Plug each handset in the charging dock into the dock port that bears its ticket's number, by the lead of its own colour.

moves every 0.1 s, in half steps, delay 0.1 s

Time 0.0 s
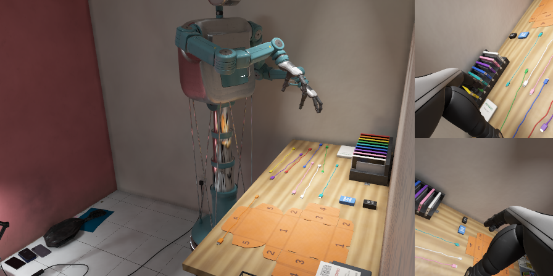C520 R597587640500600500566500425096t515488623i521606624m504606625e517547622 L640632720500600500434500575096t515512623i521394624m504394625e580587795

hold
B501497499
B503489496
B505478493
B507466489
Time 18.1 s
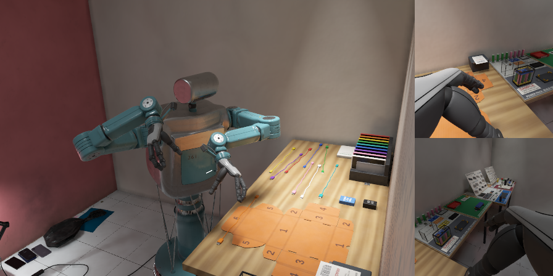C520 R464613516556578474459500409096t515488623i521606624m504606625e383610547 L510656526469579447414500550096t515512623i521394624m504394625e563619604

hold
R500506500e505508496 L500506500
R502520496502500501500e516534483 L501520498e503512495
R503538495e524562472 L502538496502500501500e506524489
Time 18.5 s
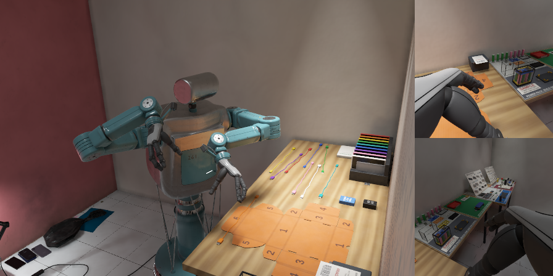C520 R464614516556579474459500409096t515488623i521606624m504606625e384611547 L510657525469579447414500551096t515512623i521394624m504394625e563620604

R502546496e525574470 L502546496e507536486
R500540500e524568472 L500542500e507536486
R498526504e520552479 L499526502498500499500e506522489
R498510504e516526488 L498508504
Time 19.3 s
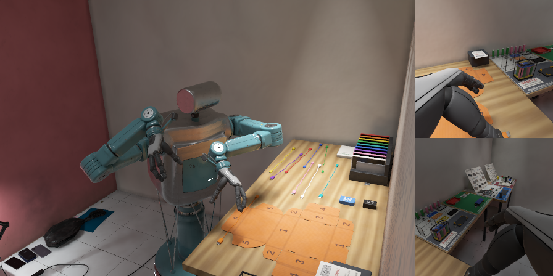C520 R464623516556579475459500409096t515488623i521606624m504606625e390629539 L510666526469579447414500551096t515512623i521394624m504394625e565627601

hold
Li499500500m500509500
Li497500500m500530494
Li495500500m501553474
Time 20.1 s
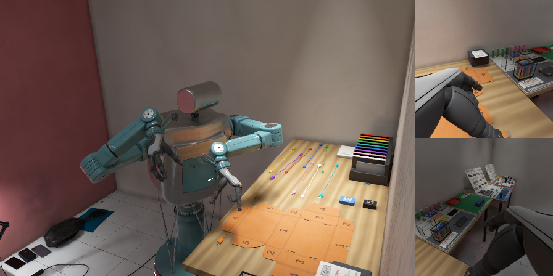C520 R464623516556579474459500409096t515488623i521606624m504606625e390629539 L510666525469579447414500551072t515512623i515395624m506456577e565627601

Lm501500497
Lt500499501i500506502
L500514500t500493502i500513502m500500499
L500530500t500488501i500516498
L498548499t500487501i500512496
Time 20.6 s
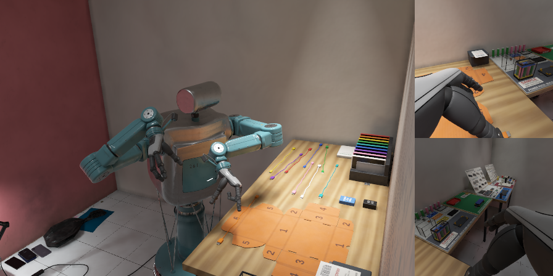C520 R464623516556579474459500409096t515488623i521606624m504606625e390629539 L510667525469579447414500550068t515511623i515400625m507456574e565627601

L500560500t500489500i500509490
L500570500t500494499i500510484
L500574500t500498498i501511487
L500570500t500496494i501510492
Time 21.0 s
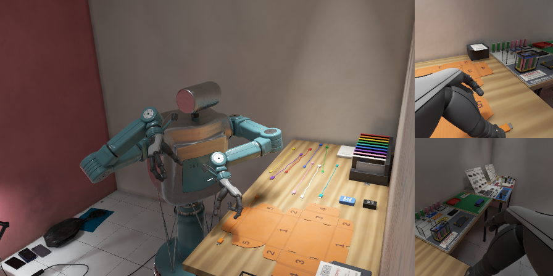C520 R464623516556579474459500409096t515488623i521606624m504606625e390629539 L510679525469579447414500550044t515496625i515417616m506456574e565634600

L499560502t501490486i502510498
L499536502t501489483i501506499
L500514500t500490486i500505499
Lt500491493i500503500
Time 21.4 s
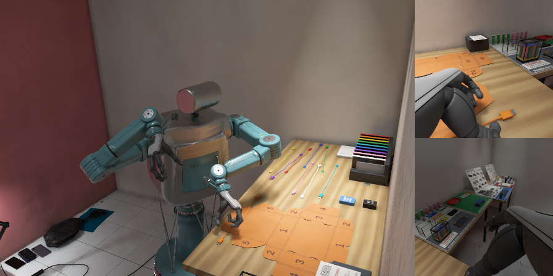C520 R464623516556579474459500409096t515488623i521606624m504606625e390629539 L510691525469579447414500551029t516487613i517430608m506456574e564641600

Lt501491498
Lt501495499i501505499
Lt500501500i500501500
Lt500499500
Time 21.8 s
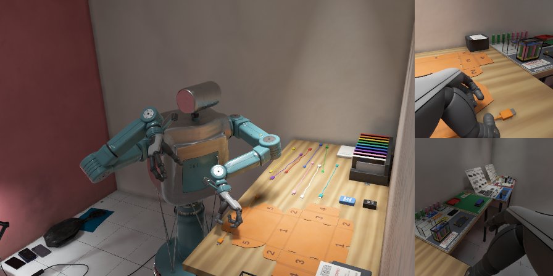C520 R464623516556579474459500409096t515488623i521606624m504606625e390629539 L510692525469579447414500550017t517477607i517433608m506456574e564641600

Lt500497500i500499500
Lt501490497i502509496m500500498
Lt500499500i500499500m500501500
Lt500499500m500500501
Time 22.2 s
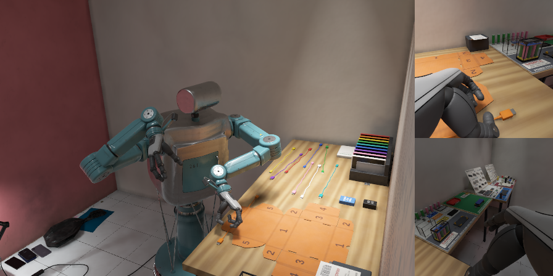C520 R464623516556579474459500409096t515488623i521606624m504606625e390629539 L510692525469579447414500551014t517474606i518435607m506456574e564641600

Lt500502501m500500501
L492512489
L478532473500498500500e465534488
L470544466e456558490
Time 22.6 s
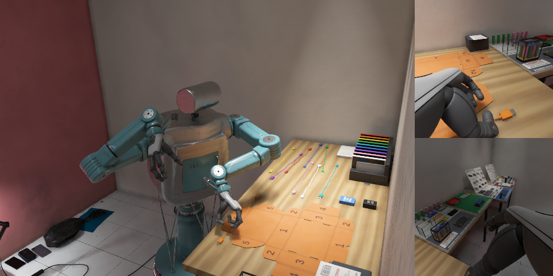C520 R464623516556579474459500409096t515488623i521606624m504606625e390629539 L509692525469579447414500550014t517473606i517433608m506456574e563641600

L473544470500498500500e459562496
L483536480e469550499
L490526490e483536502
L496514495e492522502
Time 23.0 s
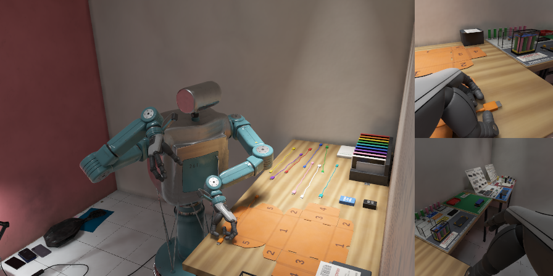C520 R464623516556579474459500409096t515488623i521606624m504606625e390629539 L504701518470579447413500549014t517474606i517432608m506456574e555653599

hold
hold
R501502498
Lt500496501i500505501
L500504500
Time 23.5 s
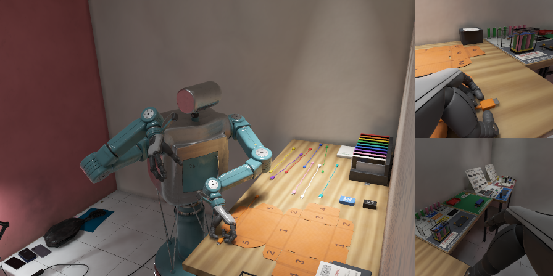C520 R464623516556579474459500409096t515488623i521606624m504606625e390629539 L503703518470579447413500549014t517473606i517433607m506456574e554655599

Li500505500
Lt500497500i501505500
Li501505500
Lt500498500i501505500
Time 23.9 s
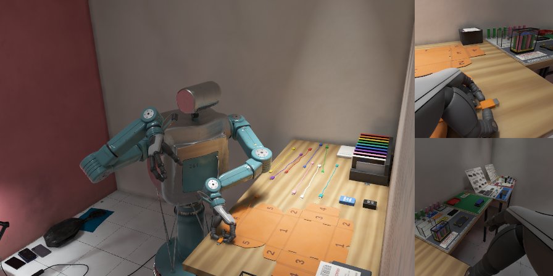C520 R464624516556579474459500409096t515488623i521606624m504606625e390629539 L503703518470579446413500549007t518469607i518438608m506457574e554655599

Li500503500
Lt500500499i500502499
Lt499498498i500503498m500500497
hold
Lt500496499i501504499m500500497
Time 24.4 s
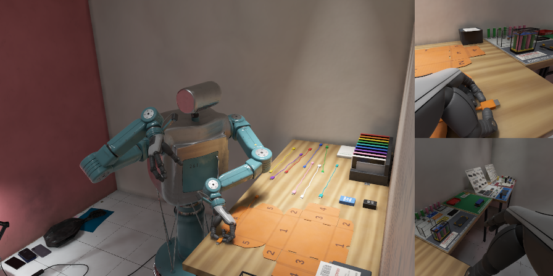C520 R464624516556579474459500409096t515488623i521606624m504606625e390629539 L503703518470579446413500549005t518469606i518441608m506456574e553655599

Lm500500497
hold
Lm500500497
hold
L502496501i500504498m500500497
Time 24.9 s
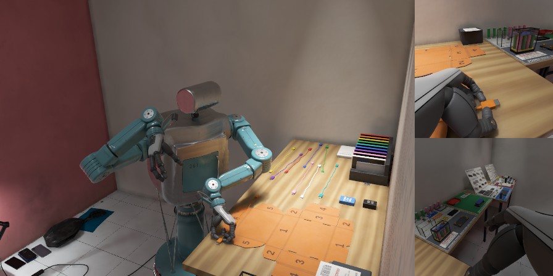C520 R464623516556579474459500409096t515488623i521606624m504606625e390629539 L503703518470579446413500549004t518468606i519441608m506456569e554655599

L504484502
L512466504t499498499m500500497
L520448509t499499499i500503499m500499499
L534436518m500500501
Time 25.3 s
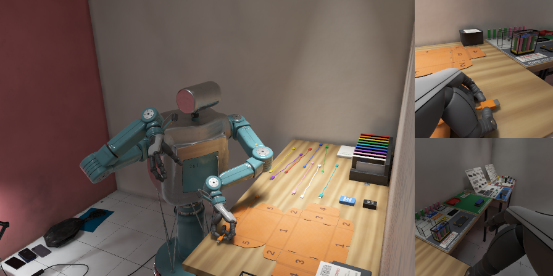C520 R464624516556579474459500409096t515488623i521606624m504606625e390629539 L504699518470579447413500549004t518468606i518441608m506456566e555653599

L549428526
L566422533500502500500m500500502
L580416540500504500500
L589414545500504500500t500499499i501504498
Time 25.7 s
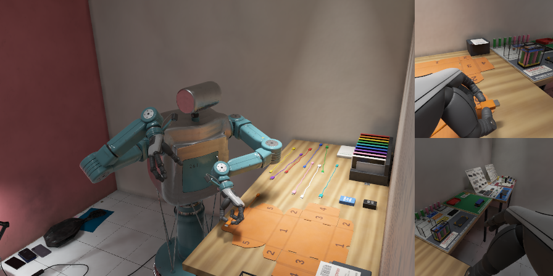C520 R464624516556578474459500409096t515488623i521606624m504606625e390629539 L517682524469579447413500550004t518467606i518440608m506456567e572643605

L595416548501504498500
L597420552503506499500m500500499
L594422557t500498499i501505498
L588420565500504500500m500500498
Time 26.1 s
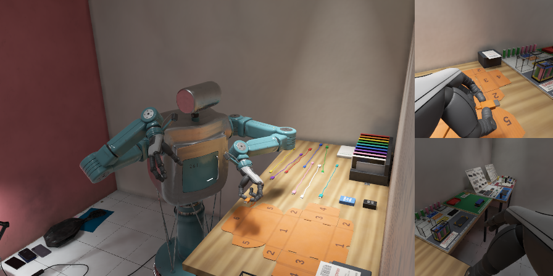C520 R464624516556578474459500409096t515488623i521606624m504606625e390629539 L534666534468579448415500553004t518467606i518440608m506456567e586635617

L581420574500504500500
L574422582
L569424588500502500500
L561424594500504500500
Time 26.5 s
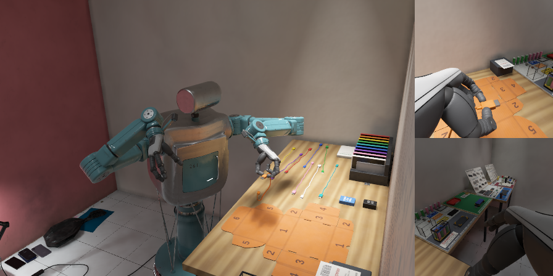C520 R464624516556578474459500409096t515488623i521606624m504606625e390629539 L551650549466579448416500555004t518468606i519441609m506456565e599628637

L557424598
L553424601
L549426603503502499500
L547426604
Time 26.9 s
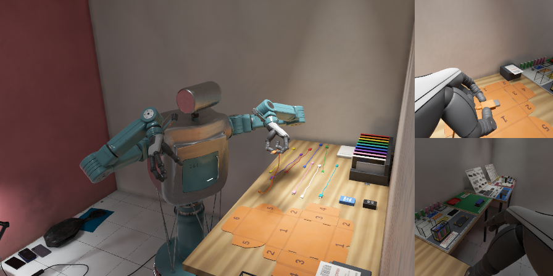C520 R464624516556578474459500409096t515488623i521606624m504606625e390629539 L564633570466578448417501556004t518468606i519441609m506456565e604623661

L543428607
L539428609
L537428610
L534432606
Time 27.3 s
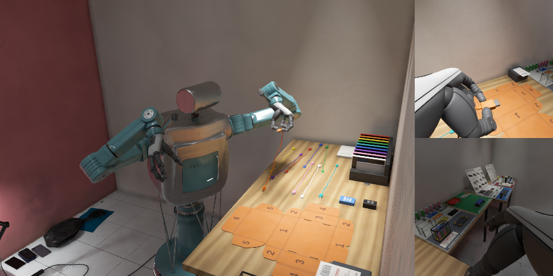C520 R464624516556579474459500409096t515488623i521606624m504606625e390629539 L573618593466579449418501557004t518468606i519441609m506456565e603622682

L530436602
L526444591
L522452577
L515466553
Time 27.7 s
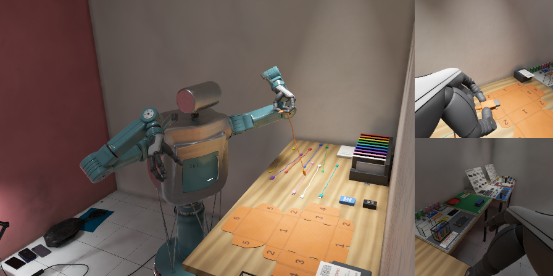C520 R464624516556579474459500409096t515488623i521606624m504606625e390629539 L579605615466579449418501557004t518468606i519441609m506456565e600623694

L507484524
Lt500499499i500504498
Lt500500499i500503498
Lm500500501
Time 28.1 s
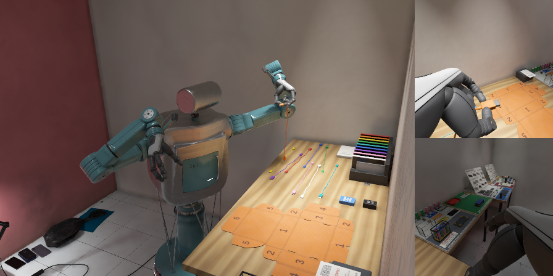C520 R464624516556579474459500409096t515488623i521606624m504606625e390629539 L581600622465579449418501557004t518468606i518441609m506456565e599623696

Lm500500502
hold
B502502505
B506506516
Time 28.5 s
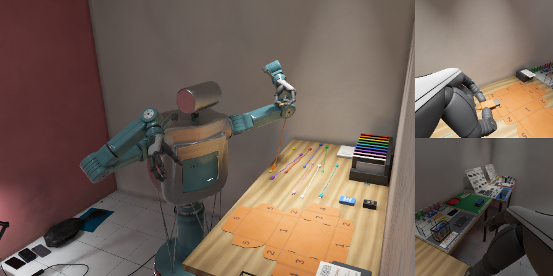C520 R464624516556579474459500409096t515488623i521606624m504606625e390629539 L581600622465579450418500557005t518468606i518441608m506456567e599623696

B511511531
B515516544
B519520555
B522522563
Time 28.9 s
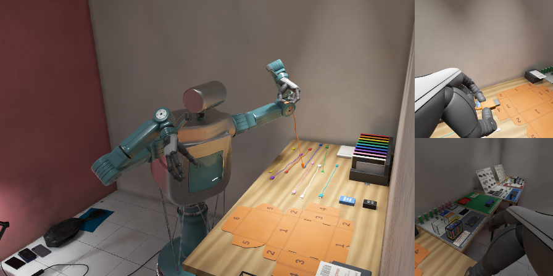C520 R483624515558578479467500406096t515488623i521606624m504606625e407629532 L590600631470579447413500550005t518468606i518441608m506456567e602623706

B523524569
B524526571
B524526570
B522524566
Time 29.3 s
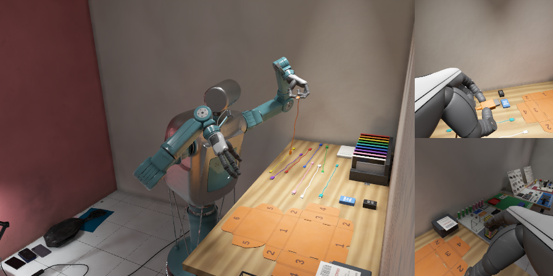C520 R527624520561579492487500401096t515488623i521606624m504606625e449629521 L608600655482579442405500531005t518468606i518441608m506456567e604623731

B520521559
B517517549
B512513537
R498500499500500500500 B507508523
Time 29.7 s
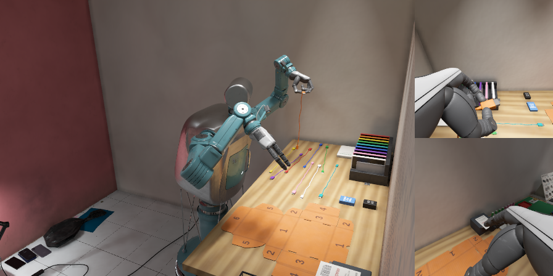C520 R565624532562579503505500400096t515488623i521606624m504606625e489629519 L620600680492579439401500513005t518468606i518441608m506456567e602623754

B503503509
hold
hold
hold
